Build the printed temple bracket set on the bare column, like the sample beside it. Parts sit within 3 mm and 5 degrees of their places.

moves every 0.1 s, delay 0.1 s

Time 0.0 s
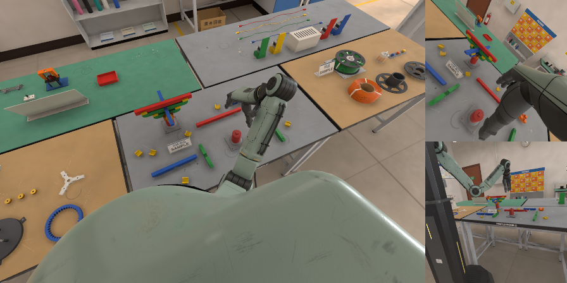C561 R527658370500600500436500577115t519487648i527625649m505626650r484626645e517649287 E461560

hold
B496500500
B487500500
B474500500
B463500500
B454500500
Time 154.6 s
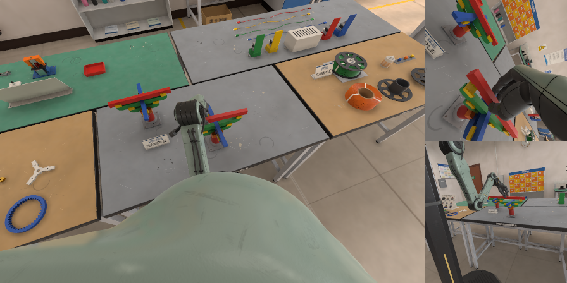C561 R490662368540590515465500594012t520538648i530570650m509569650r487552568e496662266 E510560

hold
hold
R501501499501500499500
R501502499501499498500
R500503498502498497500t502528490i498486495m498485493r500500499
R500503499502498497500
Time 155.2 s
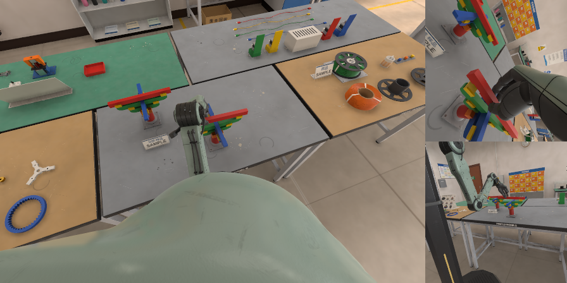C561 R491663367542589516465500594012t520538648i530570650m509569650r487552568e496662265 E510560

R500503499502499498500
R500502499501499498500
R500501499
hold
hold
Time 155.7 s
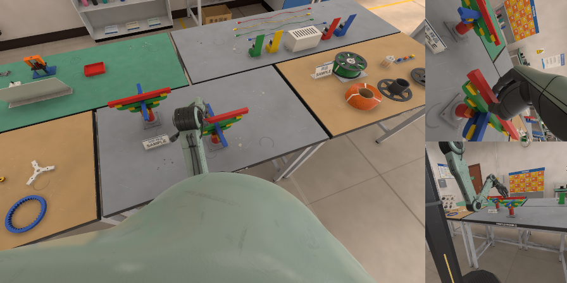C560 R491664367545587519462499593012t520538648i530570650m507569650r487552567e497663262 E510560

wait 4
R500500500500499500500
R500500500500498500500
hold
hold
hold
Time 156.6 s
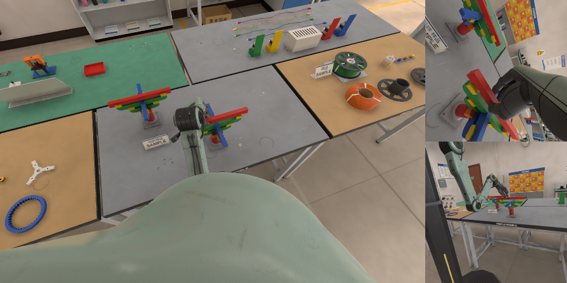C560 R491664367544587520461499592012t520538648i530570650m507569650r487552567e497663262 E510560

hold
Rt501528489
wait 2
R499503500
R499507500
R500508499
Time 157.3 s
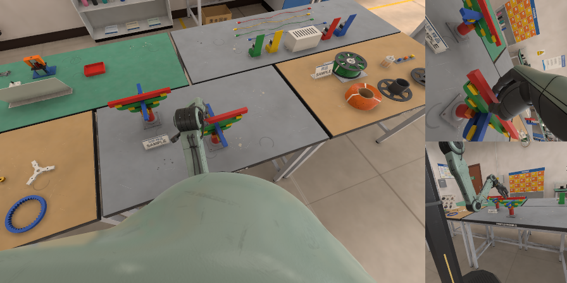C560 R491665367544587520461499592012t520538648i530570650m507569650r487552567e497663262 E510560

R500506499
R500504500
R500504500
hold
hold
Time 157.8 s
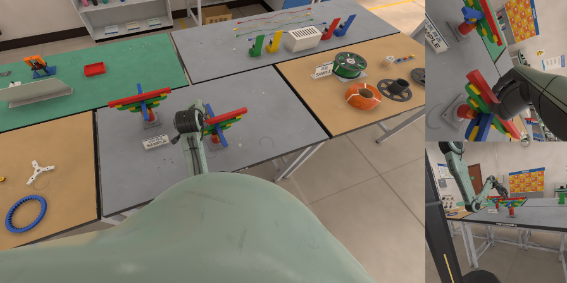C560 R490667367544587520461498592012t519538648i530569650m507569650r487552567e497663261 E510560

hold
hold
hold
R501499500
R501493500
R501490500
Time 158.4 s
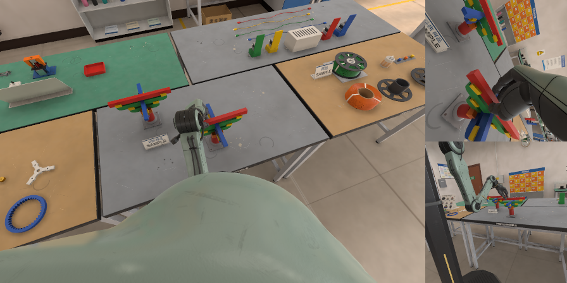C560 R490666367544587520461499592012t519538648i530569650m507569650r487552567e497663260 E510560

R500490500
R500493500
R500496500
hold
hold
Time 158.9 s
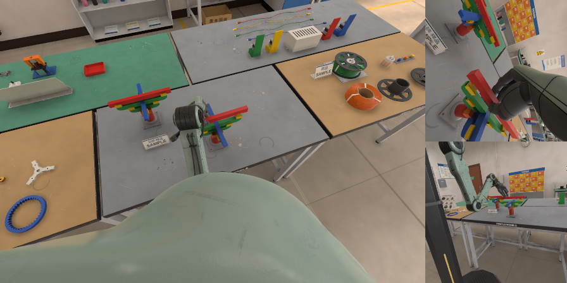C560 R491663367544587520461499592012t519538648i530569650m507569650r487552567e497663263 E510560

hold
Rm500485492
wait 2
R500502500501500500500
R499504499
R499504499501501500500
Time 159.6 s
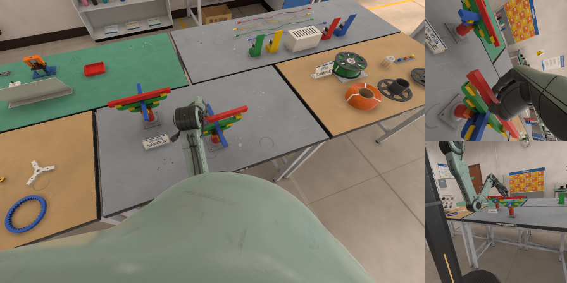C561 R491663367544587521461498592012t519538648i530569650m507569650r487552567e497663262 E510560

R500502500
hold
hold
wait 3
R500502500
R500504500
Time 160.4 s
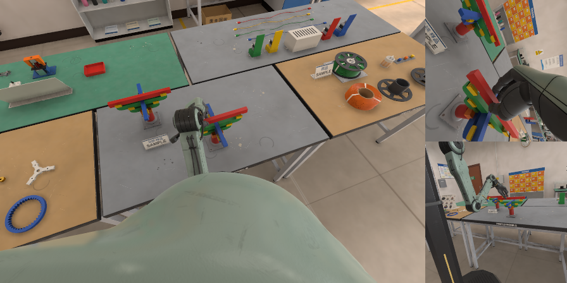C560 R490664367544587521462498592012t519538648i530569650m507569650r487552567e497663261 E510560

R500505500500501500500
R500505499
R500505499
R500504500
R500503500
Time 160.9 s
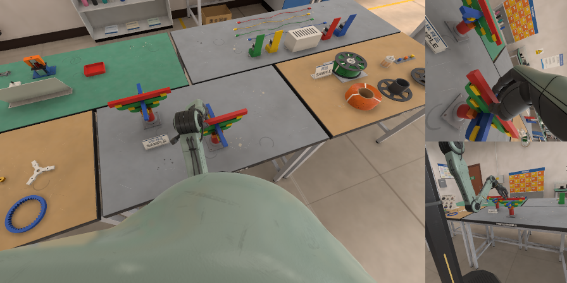C560 R490667367544587520462498593012t519538648i530569650m507569650r487552567e497663260 E510560

hold
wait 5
Rt500515496i499493498m500492496
Rt499500500i500499500m500499500
Rt500499500i500501500m500501500
hold
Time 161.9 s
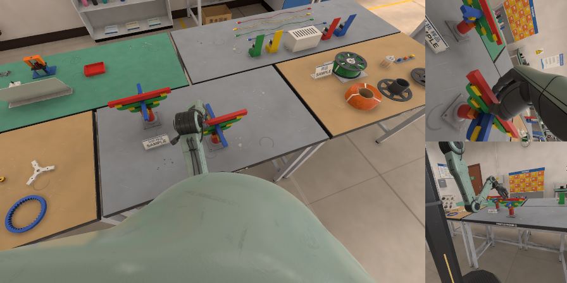C560 R490668367544587520462497593014t519536649i530570650m508570650r487552567e497663259 E510560

Rt500500499i500501500m500501500
Ri500501500m500501500
Rt500496500i500506500m500505500r500500501
Rt500492500i500510499m500511499r500498506
Rt500493501i500509500m500509500
Rt500497500i500505500r500499506
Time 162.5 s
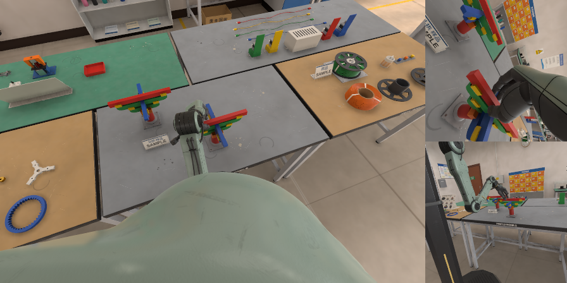C560 R490668367544587520462497593025t519532648i530576650m508576650r487551569e497663259 E510560

Rt500502500r500499506
Rr500499506
R500496500
R499489499r500499502
R496481498
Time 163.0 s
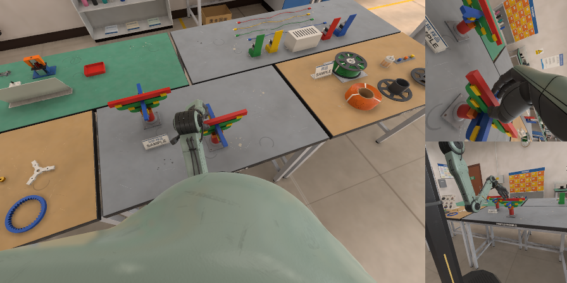C560 R490666367544587520462498593031t519531648i530581650m508581650r487549579e497663259 E510560

R494475496r500500501
R494470491t500496501i500504500m501504500
R497466485t500493501i500508500m501508500
R499466484t500490500i500510500m500510500
R501471485t500489500i500511500m500511500
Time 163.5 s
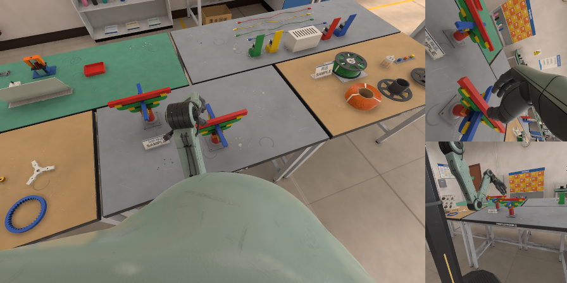C560 R488650362544587521462497592041t519526649i530587650m508587650r487549580e495662266 E510560

R501478488t500488500i500511500m500511500
R501486492t500490500i500509500m500509500
R500492496
R500496498
R500498499
